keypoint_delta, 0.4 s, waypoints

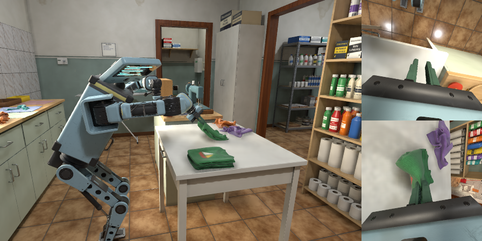R 163 362 1359, 68 71 17, 69 -71 17, 5. L -181 315 1532, 1 100 0, -23 0 97, 20. Base. Camera 1291, 0 25 97, 100 -1 0

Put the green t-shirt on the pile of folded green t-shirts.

R560341515423543481424563481 L500500500 B500500500
